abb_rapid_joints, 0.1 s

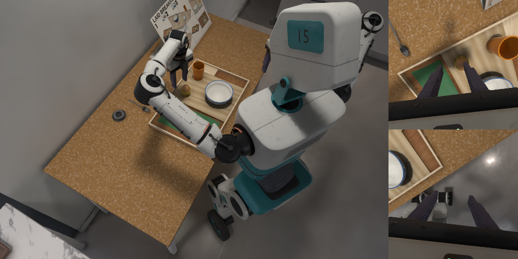R joints 125 60 -107 125 -69 91 -110, 351 -244 177, 0 1 -100, -15 -99 -1, 80. L joints 113 28 -115 84 -68 79 63, 523 159 124, 1 0 -100, 23 -97 0, 55. Torso joints 325. Base. Camera -221 526 1116, 42 -26 -87, -50 -87 2
T_ROB_R: MoveAbsJ [124.6,60.4,-107.4,124.5,-68.7,91.2,-109.6], vmax, fine, tool0;
T_ROB_R: g_MoveTo 79.9;
T_ROB_L: MoveAbsJ [113.0,28.1,-115.2,83.7,-68.3,79.0,62.7], vmax, fine, tool0;
T_ROB_L: g_MoveTo 54.5;
Set_torso [324.6];
Set_base [0.0,0.0,0.0];

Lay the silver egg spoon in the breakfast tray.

T_ROB_R: MoveAbsJ [124.0,65.7,-107.9,124.6,-71.1,93.4,-114.1], vmax, fine, tool0;
T_ROB_L: MoveAbsJ [113.4,32.6,-115.9,80.8,-68.5,81.5,58.7], vmax, fine, tool0;
T_ROB_L: g_MoveTo 26.7;
